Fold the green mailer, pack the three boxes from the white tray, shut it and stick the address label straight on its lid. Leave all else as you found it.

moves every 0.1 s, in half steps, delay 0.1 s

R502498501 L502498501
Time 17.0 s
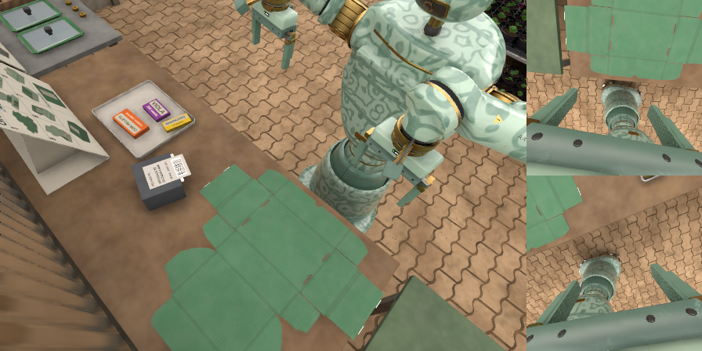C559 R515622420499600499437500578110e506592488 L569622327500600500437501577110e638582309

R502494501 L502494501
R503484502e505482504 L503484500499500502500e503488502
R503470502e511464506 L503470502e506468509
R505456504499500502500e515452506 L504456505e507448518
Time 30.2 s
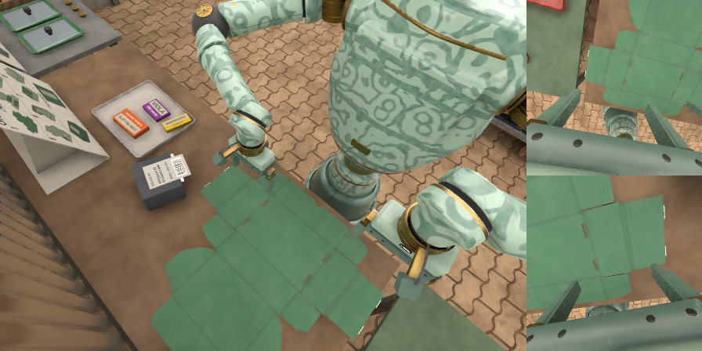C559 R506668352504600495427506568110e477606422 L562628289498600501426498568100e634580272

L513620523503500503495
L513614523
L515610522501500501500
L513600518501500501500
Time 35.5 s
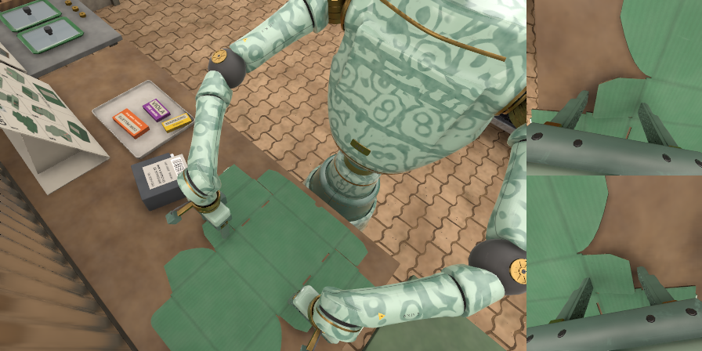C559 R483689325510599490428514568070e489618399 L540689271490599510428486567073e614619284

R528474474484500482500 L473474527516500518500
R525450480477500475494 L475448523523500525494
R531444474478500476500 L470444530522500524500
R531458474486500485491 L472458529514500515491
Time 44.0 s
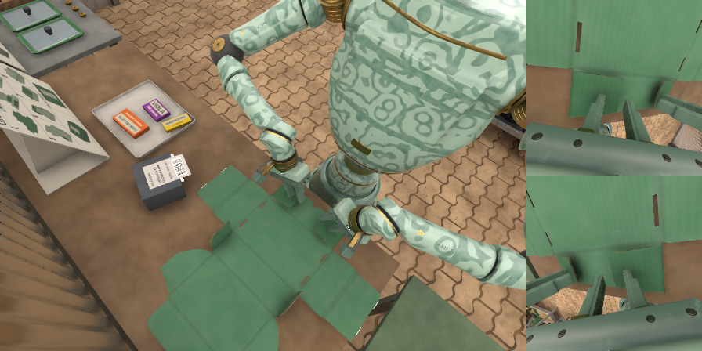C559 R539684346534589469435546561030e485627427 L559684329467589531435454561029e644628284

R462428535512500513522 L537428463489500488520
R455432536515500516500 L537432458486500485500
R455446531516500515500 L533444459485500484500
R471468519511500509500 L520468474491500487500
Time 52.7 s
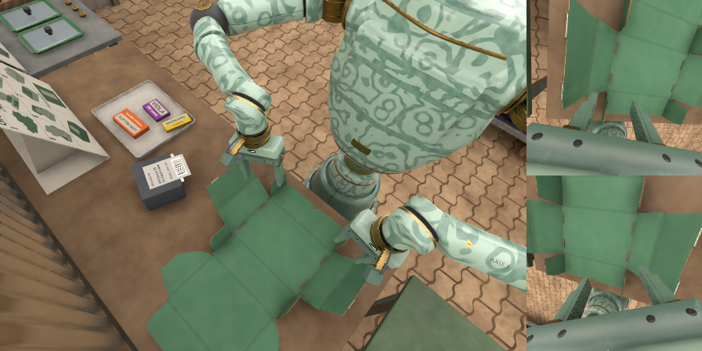C559 R515652341520596479408526528084e477603420 L562658304479597510430478568051e641604273

R584522488483428511507 L537552555481496506500
R589532481483430508500 L532558555481496509500
R592540473484430506508 L526556552480494510500
R591544468486432505500 L516534535487496509500
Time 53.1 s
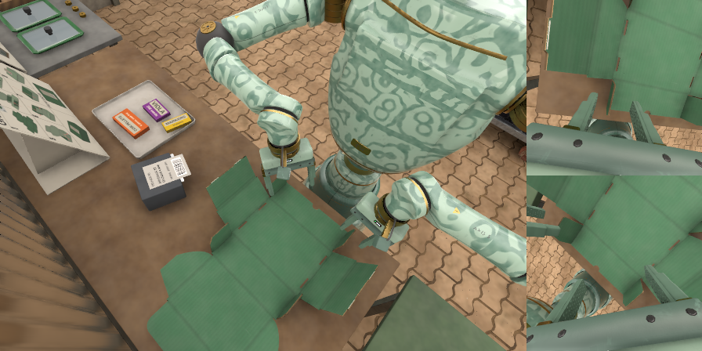C559 R533658338525595479405519474099e480610412 L569670316474596495428484568051e643612276

R589546470486434505505
R577558475486442505500e550558457 L501500501500500500500
R563572480487452504500e549564474
R536588489493472501500
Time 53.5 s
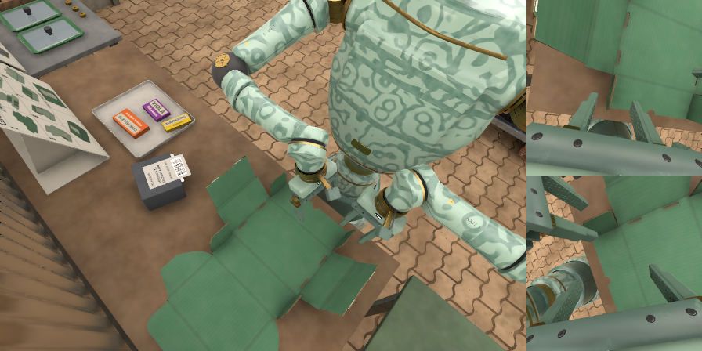C559 R552671331530594483429510430104e493625399 L571673318471595491428484567051e643616277

R511592498
R500562503499500501500
L500500500
hold
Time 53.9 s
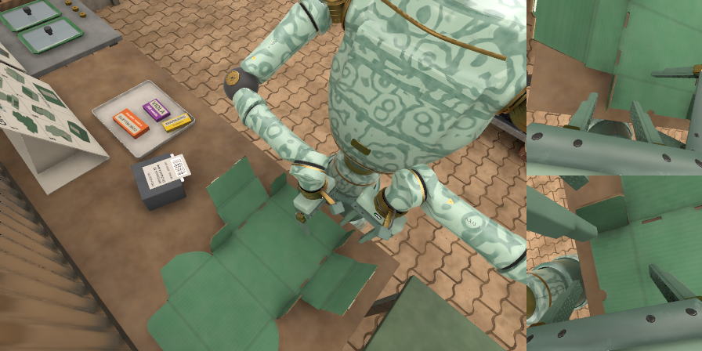C559 R554684331531594483433509427104e497632400 L571673318471595491428484567051e643616277

hold
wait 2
R499500499
hold
hold
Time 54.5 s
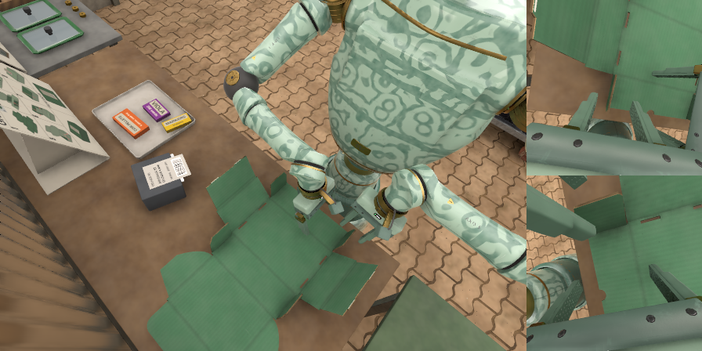C559 R554684330530594483432509427104e497632400 L571673318471595491428484567051e643616277

hold
R497512500 L503518500500500500494
R497524500 L504536502500500500484
R499526499 L506538503
R500520500 L504530502500500500480
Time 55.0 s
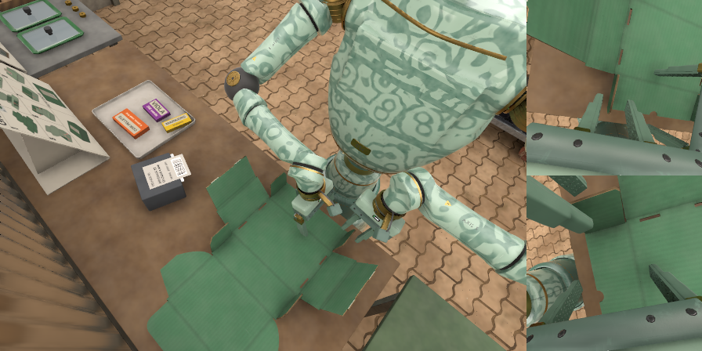C559 R553687330530594483432509427104e497633401 L571676318471595491428484567035e644618278

R501512501 L501518501
R501508501 L500508500500500500485
hold
L499502499
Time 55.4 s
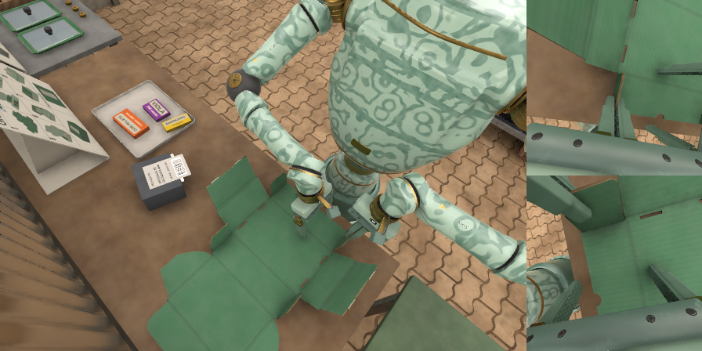C559 R553689330530594482432507427104e498634401 L571681319471595491428484567002e645621279

L497500497506500495500
L495496494513500488500
R501506501503500497500 L492492491519500480500
L488490490527500473500
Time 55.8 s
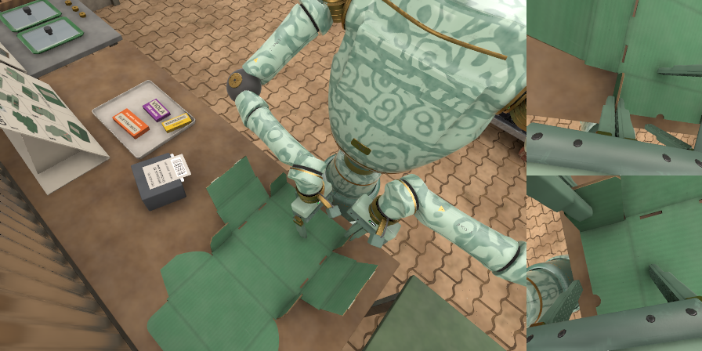C559 R553689330530594482432507427104e498634401 L571680318475597496427484567002e644619279

L484490485531500466500
R501504501501500499496 L481490482534500463500
R501498501491500508500 L480494481535500465500
R501490501481500518480 L480496481535500465500
